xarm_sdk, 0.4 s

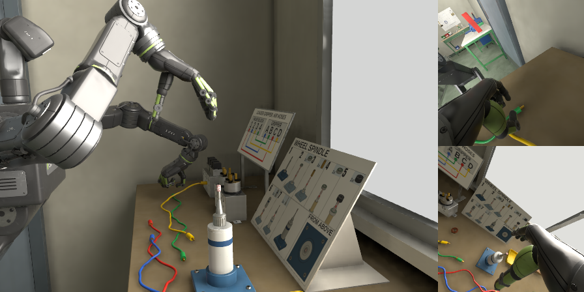R 431 -263 368, 0 0 -100, 100 0 0, 96, tips 15 -12 123, 21 106 124, 4 106 125, -13 107 122, -28 104 102. L 441 374 38, 2 22 -97, 99 -11 0, 13, tips 18 -27 107, 17 -67 108, 6 -44 74, -10 -41 66, -21 -40 59. Base. Camera 352 -1050 418, 19 97 -15, 98 -20 -3
right.set_servo_cartesian([430.8, -263.1, 367.9, -179.9, 0.0, 89.9])
right.set_gripper_position(850)
right.move_thumb(14.9, -12.0, 123.1)
right.move_index(21.1, 105.6, 124.2)
right.move_middle(3.9, 106.3, 125.3)
right.move_ring(-12.6, 106.7, 121.6)
right.move_little(-28.2, 104.3, 102.2)
left.set_servo_cartesian([440.6, 373.8, 37.7, -179.9, -12.9, 83.6])
left.set_gripper_position(114)
left.move_thumb(17.5, -27.1, 106.5)
left.move_index(17.3, -66.6, 108.1)
left.move_middle(6.5, -43.5, 74.0)
left.move_ring(-9.8, -40.6, 65.7)
left.move_little(-21.1, -39.6, 59.2)
base.move(0.0, 0.0, 0.0)

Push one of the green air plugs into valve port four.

right.set_servo_cartesian([430.7, -263.1, 367.9, -179.9, 0.0, 89.9])
left.set_servo_cartesian([434.8, 372.6, 26.9, -179.9, -13.5, 91.0])
left.set_gripper_position(116)
left.move_thumb(16.9, -26.6, 106.8)
left.move_index(17.2, -66.8, 108.1)
left.move_middle(6.5, -43.7, 73.9)
left.move_ring(-9.8, -40.6, 65.4)
left.move_little(-21.2, -39.6, 58.6)
base.move(0.2, 0.0, 0.0)
